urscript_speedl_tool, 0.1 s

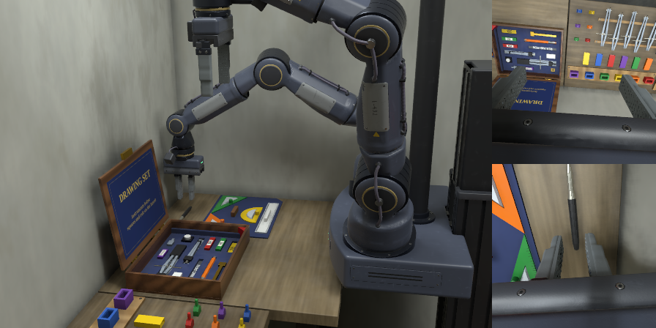R -196 634 1559, 0 100 0, -97 0 24, 25. L -61 199 1037, 0 100 0, -22 0 -98, 110. Base. Camera 695, -1 33 94, 100 3 0

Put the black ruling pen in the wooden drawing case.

speedl(in_tool([0.005, -0.001, 0.012, 0.00, 0.00, 0.00]), a=5) # right
rq_move(196) # right
speedl(in_tool([0.000, 0.000, 0.000, 0.00, 0.00, 0.00]), a=5) # left
rq_move(0) # left
set_base([0.000, 0.000, 0.00])
